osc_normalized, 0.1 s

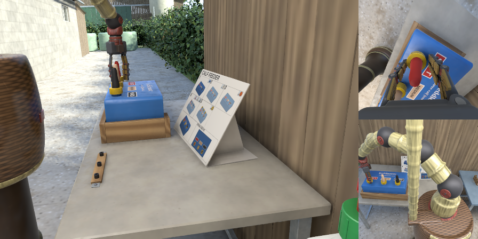R 486 602 974, -1 -1 -100, 90 43 -1, 64. Camera 382 -933 1197, 25 92 -29, 96 -27 -4

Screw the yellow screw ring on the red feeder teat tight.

[-0.009, 0.006, 0.000, -0.003, 0.012, 0.267, 0.04]
